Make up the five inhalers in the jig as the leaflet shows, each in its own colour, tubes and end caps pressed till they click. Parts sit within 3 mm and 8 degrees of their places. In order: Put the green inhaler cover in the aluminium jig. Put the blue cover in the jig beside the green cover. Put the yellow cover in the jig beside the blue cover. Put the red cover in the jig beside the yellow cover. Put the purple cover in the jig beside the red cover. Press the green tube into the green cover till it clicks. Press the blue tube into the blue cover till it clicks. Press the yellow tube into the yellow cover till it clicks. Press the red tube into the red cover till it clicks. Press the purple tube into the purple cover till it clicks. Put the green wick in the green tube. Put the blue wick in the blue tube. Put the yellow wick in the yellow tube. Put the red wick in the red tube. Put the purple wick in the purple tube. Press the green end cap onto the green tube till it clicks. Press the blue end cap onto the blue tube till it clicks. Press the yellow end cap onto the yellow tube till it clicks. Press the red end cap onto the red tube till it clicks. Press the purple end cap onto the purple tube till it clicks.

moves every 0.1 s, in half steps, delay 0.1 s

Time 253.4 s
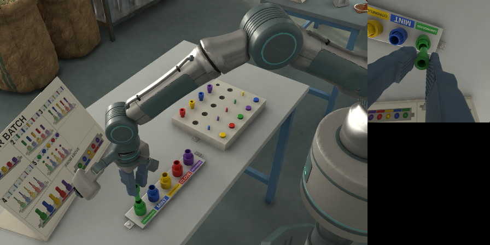C543 R460702392499600498441498419020e543592410

R501510501
R503508500501500499500
R504508501
R504516501
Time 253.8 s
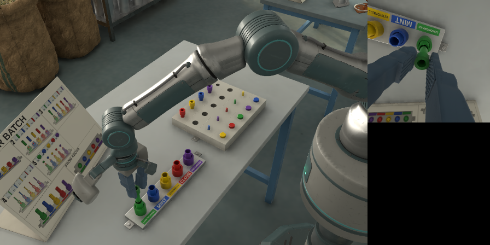C543 R460704392501600500440501420020e542594409

R503530500
R501540501
R501536501
R503530503500500500500
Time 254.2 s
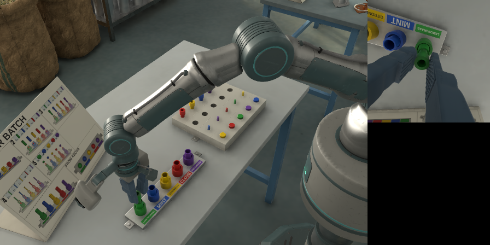C543 R459712392501600500440501420020e539598409

R504520501
R503512500
R503508500
R504512501
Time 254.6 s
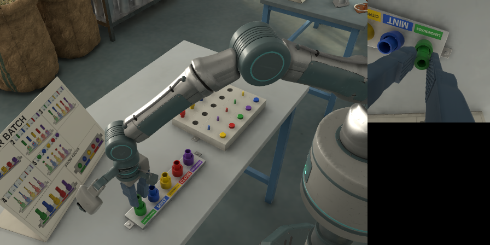C543 R459715392501600501440501420020e538600409

R504514501
R504516501
R504516501
hold
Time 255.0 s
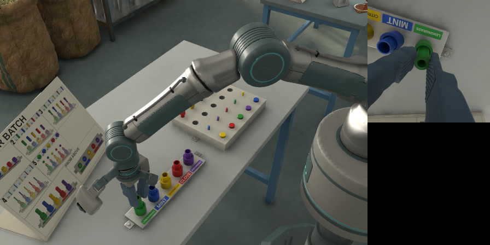C543 R459715392501600501440501420020e538601409

hold
R504504501
R504494501
R504492501
R504492501
hold
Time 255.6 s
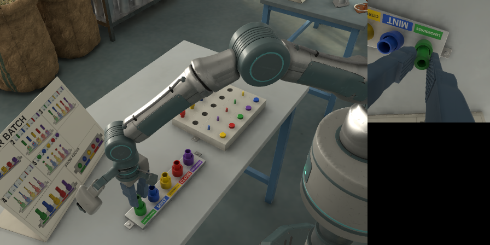C543 R459715392502600500440501420020e538600409

hold
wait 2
R504496501
R504494501
hold
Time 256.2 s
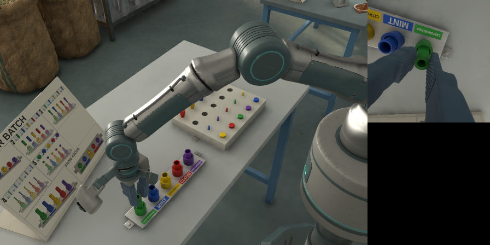C543 R459714392501600500440501420020e539600409

R503496500
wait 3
R504500501
R504502501500500500510
R501502501500500500507
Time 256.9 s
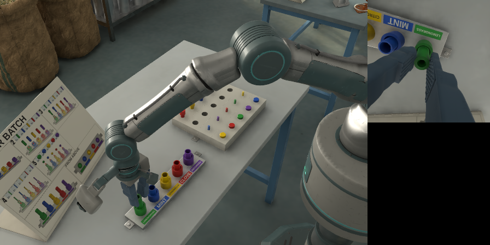C543 R460714392501600500440501420020e539600409

hold
hold
R504496501
hold
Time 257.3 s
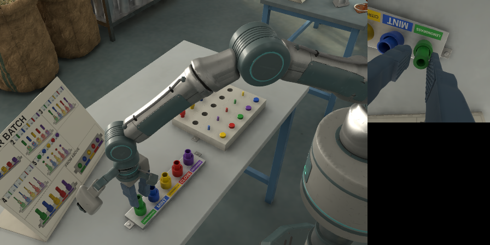C543 R459715392502600500440501420027e539600409

hold
hold
R501476499
R503456503
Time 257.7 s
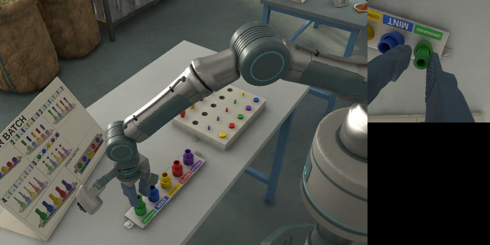C543 R460714392502600500440501420027e539600409

R515444531
R527452564
R537468592
R543486603
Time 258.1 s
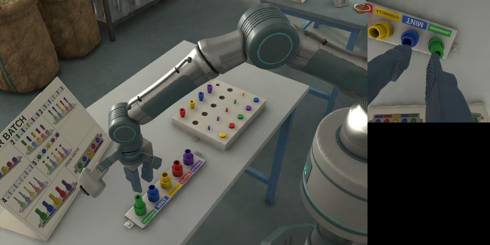C543 R464704404501600500440501420027e544589415

R544496608500500500500
R544500608
R546500609
R546500609
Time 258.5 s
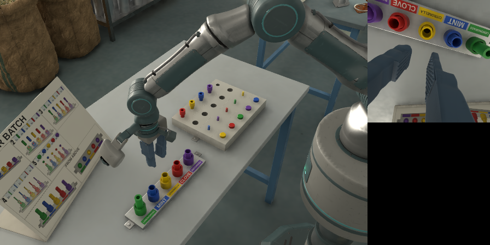C543 R473705426501600500440500420027e548582427

R544500608
R546500606
R546500609
R546500609
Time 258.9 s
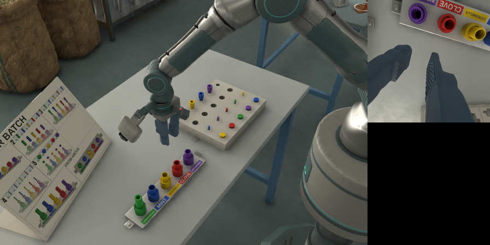C543 R480705446501600499440500420027e551579436

R544500608501500501500
R546500606
R546500609
R546502609
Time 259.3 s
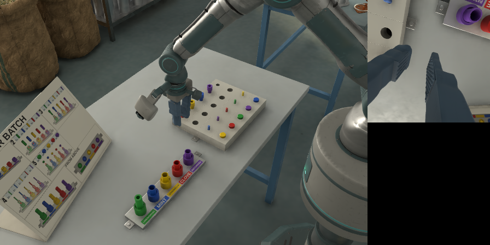C543 R491706472500600499441500420027e557576451

R544502608
R546502606
R546500606
R544502605
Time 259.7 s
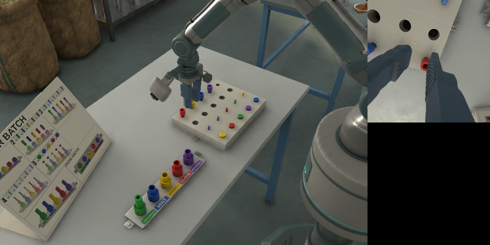C543 R500707495500600499441499420027e561577463

R540506595
R533510581
R524514556
R515516534
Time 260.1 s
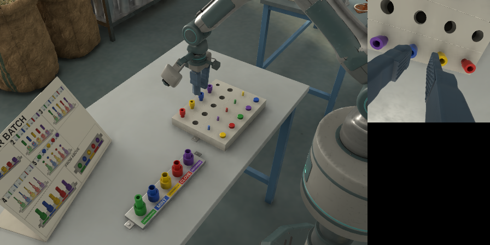C543 R507709513500600499441499420027e564580473

R506510514
hold
hold
R501496496
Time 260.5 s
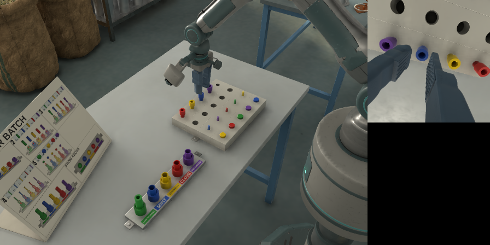C543 R507711515500600500441500420027e564581474

hold
hold
R501498496
R500498494
hold
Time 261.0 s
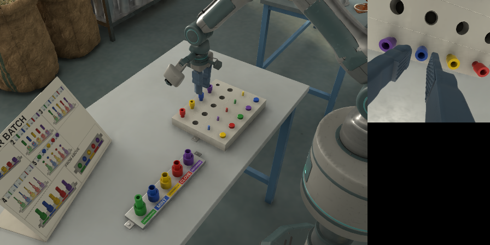C543 R507711514500600500441500420027e564581474

hold
hold
R501508499
R501520499
R503528500
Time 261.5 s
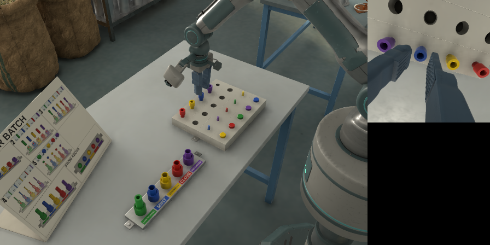C543 R507713514501600500441500420027e563583474

R501526501
R504520501
R503510500
R503500500501500501500
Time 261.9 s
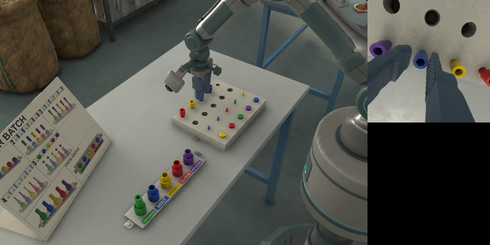C543 R507718515501600500440500420027e562585476

hold
hold
R500498497500500500482
hold
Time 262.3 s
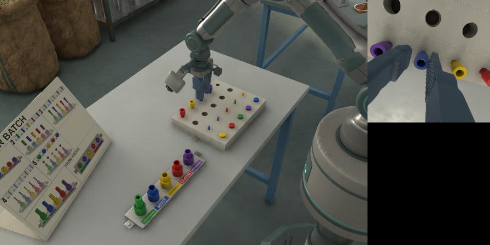C543 R507718515500600500440500420027e562585476

hold
hold
hold
hold
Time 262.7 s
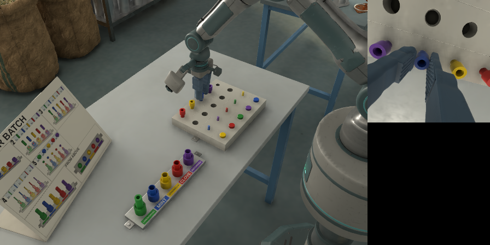C543 R507718515500600500441500420020e562585476

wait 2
R503482497
R503464497
R501438496
R498424490
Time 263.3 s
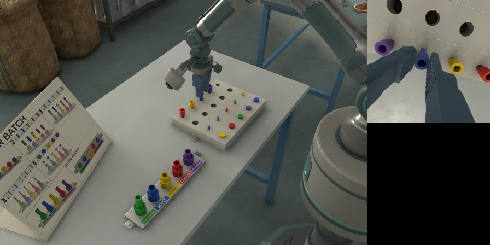C543 R507713515500600500441500420020e563583475

R488422461
R477434429
R468458406
R463482396
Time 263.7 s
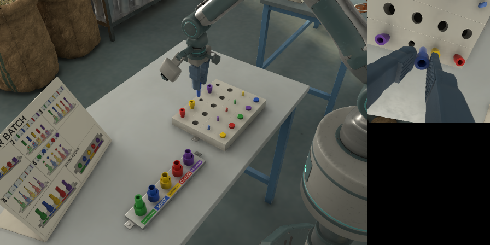C543 R503698502500600501440501420020e566573464

R464496392
R464496392
R464496392
R464498392
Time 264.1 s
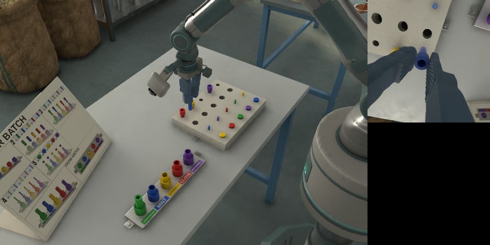C543 R495698480500600501440501420020e563571453

R464498392
R464498395499500499500
R464498395
R463498394
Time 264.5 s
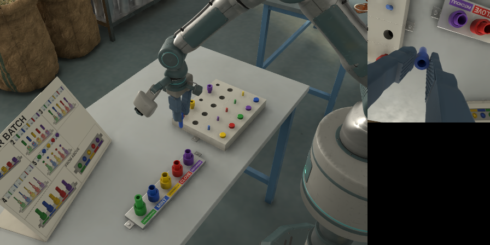C543 R487698457502600501440502420020e558572442

R464498392
R466498393
R464496395
R466496396
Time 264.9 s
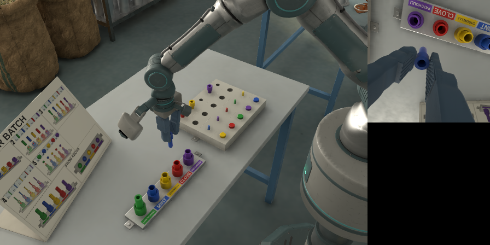C543 R479698434502600501440502420020e554575430

R464498395
R466500396497500500500
R469502405
R474506420
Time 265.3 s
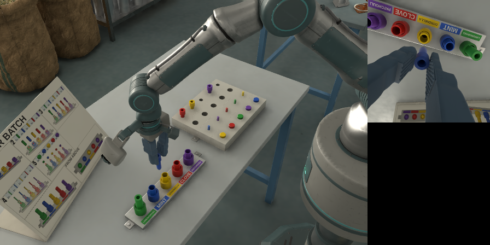C543 R472698413502600501440502420020e549581420

R481510444
R491514466
R497508486
hold
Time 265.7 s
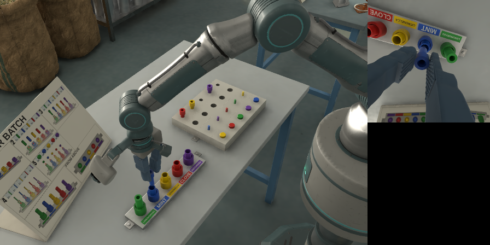C543 R468701404502600500440501420020e547585415

hold
R504496501
hold
R501498501496500502500
R500500500494500503500
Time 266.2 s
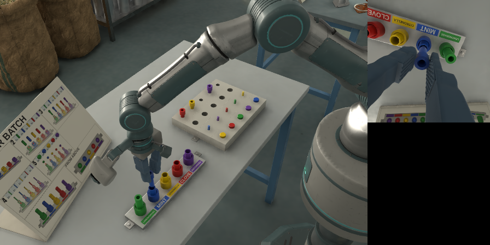C543 R469701404502600500440501420020e547584415

R500502503
R501504501
R503506500
R503506500
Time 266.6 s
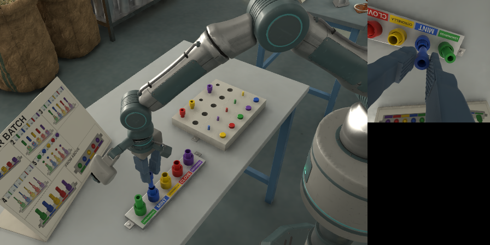C543 R468703404501600497440498420020e547585416

R504508501
R504516501
R503528503
R501540501
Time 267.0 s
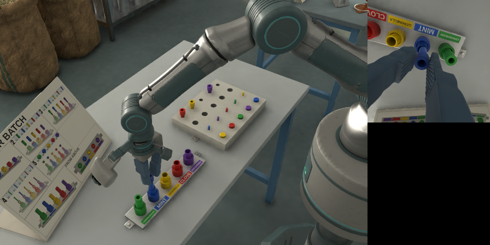C543 R468706404501600498440498420020e545587416

R501538501
R504530501
R503520500
R503512500
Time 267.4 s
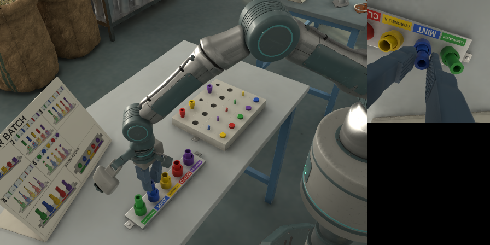C543 R468714404501600498440498420020e543591416

R503508500
R503510500
R503514500
R503516500
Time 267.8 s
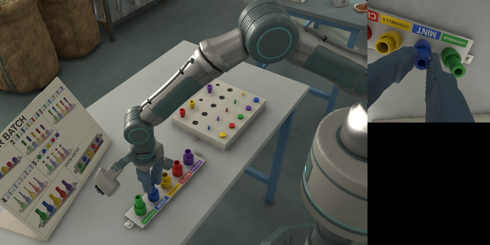C543 R468714404500600498440499420020e542591415

hold
hold
R503502500
R503492500
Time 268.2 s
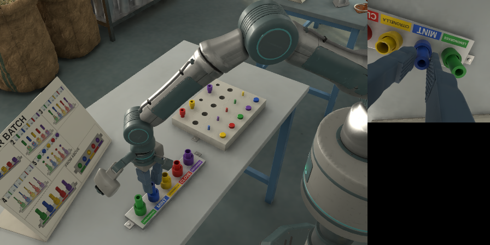C543 R468715404501600498440499420020e542591415

R503490500
hold
hold
hold
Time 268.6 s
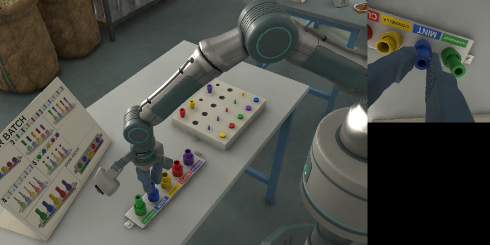C543 R468714404501600498440499420020e543591416

hold
R503498500
R503500500499500501510
R503502500499500501508
hold
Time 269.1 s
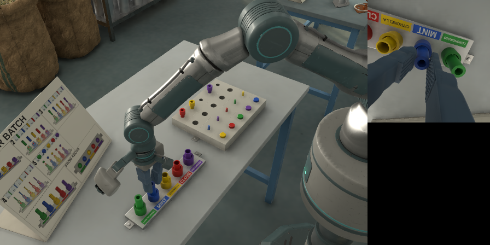C543 R468714404500600498440498420030e543590416

hold
hold
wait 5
R503496503
R504496504
